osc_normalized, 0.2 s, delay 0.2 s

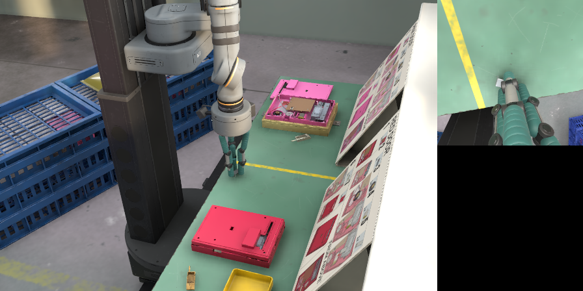R 341 -251 769, 0 0 -100, 55 -83 0, 16. Base. Camera 783 -1323 1650, -34 75 -57, 93 36 -7

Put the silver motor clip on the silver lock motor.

[0.043, 0.109, 0.167, -0.003, -0.002, -0.108, 0.82, 0.000, 0.000, 0.000]
